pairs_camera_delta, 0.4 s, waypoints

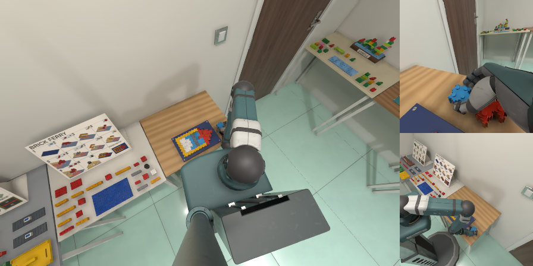R 162 -54 1097, -44 -26 86, 80 -54 25, 50, tips 15 13 125, 22 80 126, 4 77 126. Base. Camera 994, 0 -42 -91

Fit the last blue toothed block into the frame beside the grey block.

position x=+0 y=-2 z=-4 rotation rx=+0.0 ry=+0.1 rz=+0.0 grip=+7 thumb thumb_x=+0 thumb_y=-3 thumb_z=+0 index index_x=-1 index_y=+3 index_z=+0 middle middle_x=+0 middle_y=+6 middle_z=+0 | base forward=+0 left=+0 turn_left=+0.0
